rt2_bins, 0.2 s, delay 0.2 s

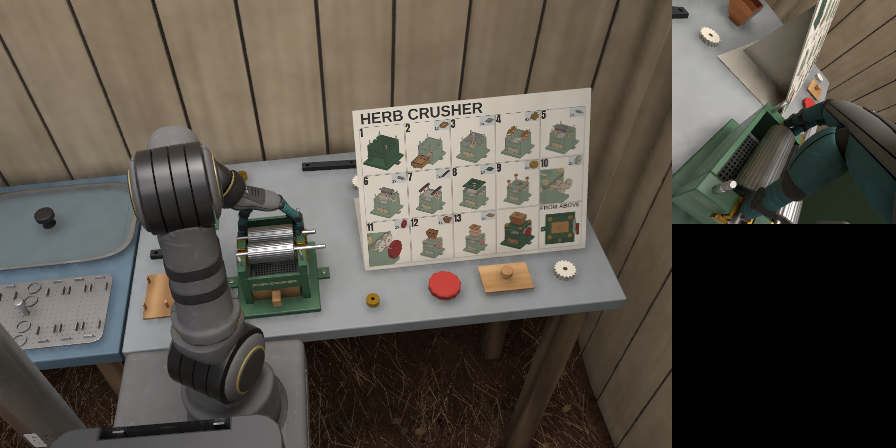R 371 -52 121, -1 -1 -100, 2 -100 1, 81, tips 13 -10 103, 18 90 104, 3 89 105. Base. Camera -371 -164 956, 66 0 -75, -6 -100 -5

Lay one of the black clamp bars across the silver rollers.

0 128 128 144 128 128 128 2 128 128 128 128 128 128 128 128 128 128 128 128
